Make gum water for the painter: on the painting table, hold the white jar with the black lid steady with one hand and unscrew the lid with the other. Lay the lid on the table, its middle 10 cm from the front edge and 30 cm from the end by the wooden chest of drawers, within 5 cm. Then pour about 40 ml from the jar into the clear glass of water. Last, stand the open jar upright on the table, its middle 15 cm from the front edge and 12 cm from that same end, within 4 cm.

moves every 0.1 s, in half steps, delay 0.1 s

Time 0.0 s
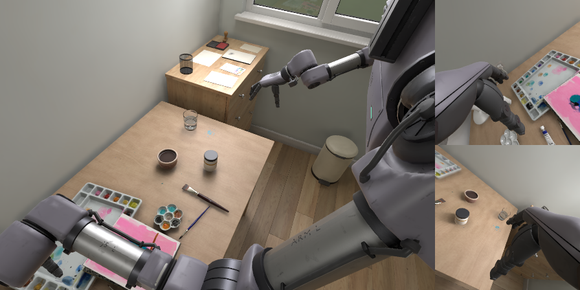C545 R559640458500600500410500543096t515488623i526605624m505606625r484606622l460602603e656561439 L408640294500600500590500456096t515512623i526395624m505394625r484394622l460398603e508600267

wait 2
Rr501490501l500498501
Rr504458494l505476507
Rr505436467l511447495
Rr504447447l512439468
Rr501475456l508459453
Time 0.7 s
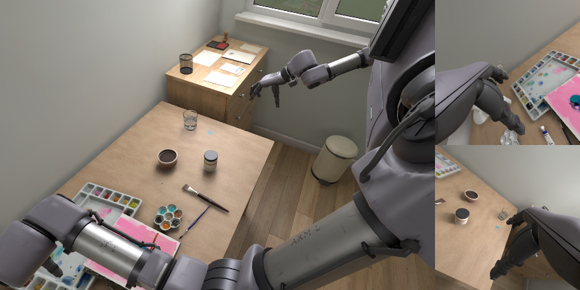C545 R559640458500600500410500543096t515488623i526605624m505606625r487565615l466577610e656561439 L408640294500600500590500457096t515512623i526395624m505394625r484394622l460398603e508600267

Rr500495477l502487464
Rr500499493l499501484
Rr500500495l500501494
Rr500501496l500500496
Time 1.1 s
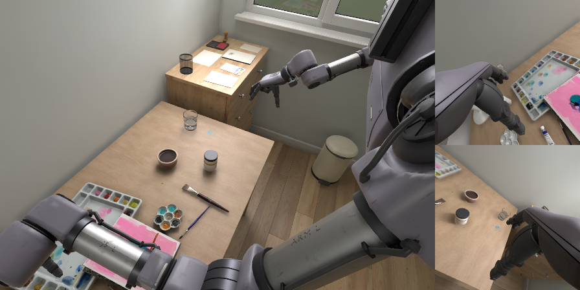C545 R559640458500600500410500543096t515488623i526605624m505606625r489539570l473537564e656561439 L408640294500600500590500457096t515512623i526395624m505394625r484394622l460398603e508600267

Lr501511501l500502501
Lr504542494l505524507
Lr505564467l511553495
Lr504553447l512561468
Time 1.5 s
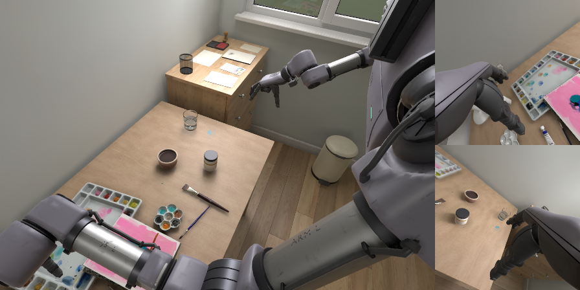C545 R559640458500600500410500543096t515488623i526605624m505606625r489540566l473537560e656561439 L408640294500600500590500457096t515512623i526395624m505394625r485408623l461403606e508600267

Lr501525456l508541453
Lr500505477l502513464
Lr500501493l499499484
Lr500500495l500499494
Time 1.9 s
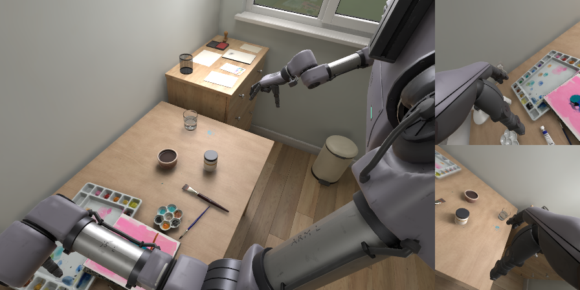C545 R559640458500600500410500543096t515488623i526605624m505606625r489540566l473537560e656561439 L408640294500600500590500457096t515512623i526395624m505394625r489460572l473464566e508600267

Lr500499496l500500496 B500498501
B499492502
B498483504
B498474507
